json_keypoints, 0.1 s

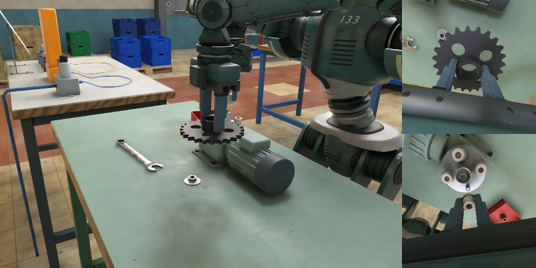R 372 -97 165, 0 -1 -100, 70 -72 1, 21. L 554 112 183, 1 0 -100, 0 100 0, 42. Base. Camera 885 651 405, -46 -81 -37, -87 49 1
{"right": {"points": [372.0, -95.7, 284.8, 357.8, -82.5, 164.7, 386.0, -111.6, 165.0]}, "left": {"points": [552.1, 113.0, 303.0, 554.0, 143.3, 182.9, 553.7, 81.6, 183.2]}, "base": [0.0, 0.0, 0.000]}

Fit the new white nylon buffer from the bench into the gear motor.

{"right": {"points": [372.0, -91.5, 266.8, 364.7, -85.0, 146.7, 379.2, -99.4, 146.8]}, "left": {"points": [551.7, 112.6, 306.0, 553.6, 137.9, 185.9, 553.4, 86.1, 186.1]}, "base": [0.0, -0.1, 0.000]}
